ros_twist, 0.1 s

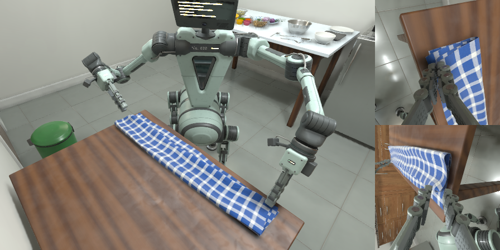R 399 -358 812, 58 59 -57, -43 -37 -82, 22. L 818 163 787, 31 -32 -89, 62 -64 45, 2. Camera 1164 -86 1339, -77 1 -63, -1 100 2

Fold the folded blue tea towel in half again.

right_twist: {linear: {x: -0.074, y: 0.091, z: 0.022}, angular: {x: -0.43, y: -0.10, z: 0.01}}
right_gripper: {position: 0.025}
left_twist: {linear: {x: 0.000, y: 0.000, z: 0.000}, angular: {x: 0.00, y: 0.00, z: 0.00}}
left_gripper: {position: 0.000}
